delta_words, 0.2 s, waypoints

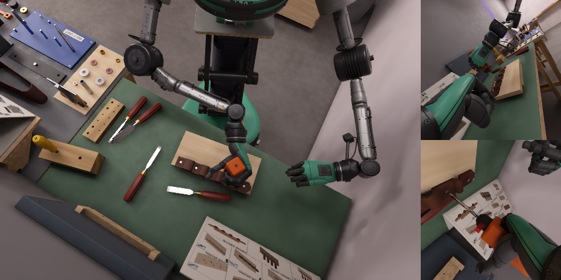R 67 733 107, -60 17 -78, 80 21 -56, 24, tips 16 -9 122, 18 32 98, 5 28 85, -8 25 83, -19 28 88. L 292 804 169, -50 87 -1, 87 50 1, 0, tips 21 -44 81, 18 -48 124, 6 -44 74, -10 -40 66, -22 -39 60. Base. Camera 1732, 3 94 33, 100 -4 0

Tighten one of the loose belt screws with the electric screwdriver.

R right 1 down 2 away 1 tipnear 1 cw 1 close 17t500510502i497493491m501497489r501496490l504496495 L near 1 tipaway 0t500500500i499500500r500500500l500500500
